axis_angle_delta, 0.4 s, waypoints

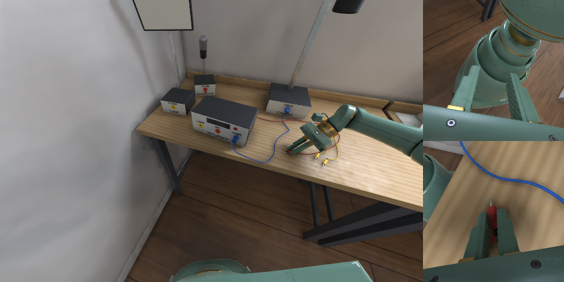R 492 -371 16, -8 71 -70, 99 12 1, 11. L 77 324 31, 7 -81 -59, -97 -19 14, 36. Base. Head -5 48. Camera 157 -7 478, 67 -6 -74, -9 -100 0

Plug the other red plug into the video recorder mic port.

right position: -1.8 3.3 2.9; rotation: 0.22 0.77 -0.59 8.1; gripper: 0.0
left position: 0.0 0.0 0.0
